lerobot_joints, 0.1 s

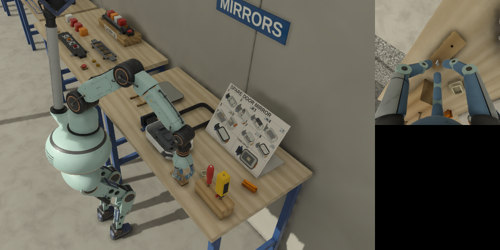R joints 70 42 84 11 51 -85, 177 -543 48, 0 1 -100, 99 14 0, 25, tips 0 -20 147, 18 10 147, -18 10 147. Torso joints 258. Base. Camera -457 -1350 1241, 48 59 -65, 79 -61 2
{"j1.pos": 70.1, "j2.pos": 42.0, "j3.pos": 84.4, "j4.pos": 10.5, "j5.pos": 51.4, "j6.pos": -84.5, "grip.pos": 17, "thumb_x.pos": 0.0, "thumb_y.pos": -20.4, "thumb_z.pos": 146.8, "index_x.pos": 17.6, "index_y.pos": 10.1, "index_z.pos": 146.7, "middle_x.pos": -17.8, "middle_y.pos": 9.9, "middle_z.pos": 147.1, "t1.pos": 258.3, "forward.pos": 0.0, "left.pos": 0.0, "turn_left.pos": 0.0}

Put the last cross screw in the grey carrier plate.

{"j1.pos": 70.0, "j2.pos": 41.9, "j3.pos": 84.8, "j4.pos": 10.6, "j5.pos": 50.9, "j6.pos": -84.5, "grip.pos": 17, "thumb_x.pos": 0.0, "thumb_y.pos": -20.4, "thumb_z.pos": 147.0, "index_x.pos": 17.7, "index_y.pos": 10.3, "index_z.pos": 147.0, "middle_x.pos": -17.9, "middle_y.pos": 10.0, "middle_z.pos": 147.1, "t1.pos": 258.3, "forward.pos": -0.1, "left.pos": -0.1, "turn_left.pos": 0.0}
